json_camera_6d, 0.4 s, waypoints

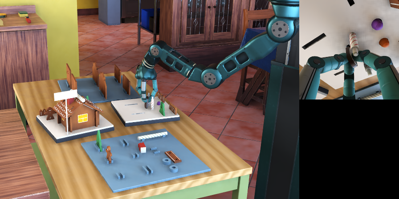R -18 -3 1990, -2 97 22, 74 16 -65, 4, tips 0 -8 151, 13 7 153, -7 4 151. Base. Camera 783, 2 -93 -36
{"arm": {"position": [-0.018, -0.003, 1.990], "rotation": [0.670, -0.154, 0.726, 0.742, 0.164, -0.649], "gripper": 0.004, "thumb": [0.000, -0.008, 0.151], "index": [0.013, 0.007, 0.153], "middle": [-0.007, 0.004, 0.151]}, "base": [0.000, 0.000, 0.000]}

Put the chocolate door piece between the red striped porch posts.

{"arm": {"position": [-0.015, 0.000, 1.992], "rotation": [0.673, -0.153, 0.724, 0.740, 0.162, -0.653], "gripper": 0.000, "thumb": [0.000, -0.003, 0.148], "index": [-0.001, -0.001, 0.146], "middle": [0.001, -0.001, 0.146]}, "base": [0.000, 0.000, 0.000]}
